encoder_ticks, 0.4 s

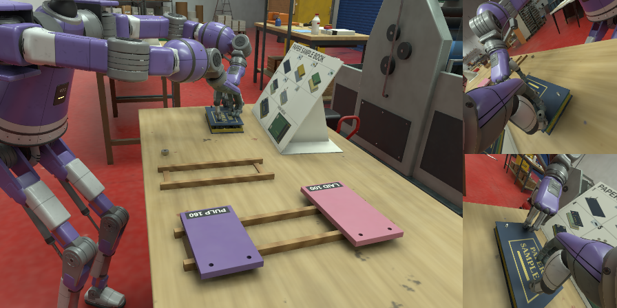R joints 114 -2 -96 74 -103 47 -164, 503 223 45, 0 0 -100, 41 91 0, 43, tips 15 18 124, 21 76 125, 5 76 125, -12 78 122. L joints 117 70 -100 79 130 -76 -90, 472 356 48, 0 0 -100, 1 100 0, 13, tips 15 -33 124, 24 -60 125, 6 -62 125, -10 -43 56. Torso joints 394. Base. Camera 846 -886 419, -25 88 -41, 96 29 3
3347,2020,956,2893,879,2584,176,43,15,18,124,21,76,125,5,76,125,-12,78,122,3384,2847,915,2950,3522,1181,1023,13,15,-33,124,24,-60,125,6,-62,125,-10,-43,56,394,0,0,2048

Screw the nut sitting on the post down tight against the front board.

3342,2020,953,2891,877,2581,175,46,15,17,124,22,78,125,4,77,125,-12,77,122,3391,2652,893,2767,3437,857,536,1,14,-44,120,23,-55,123,6,-56,123,-10,-42,56,394,0,0,2048
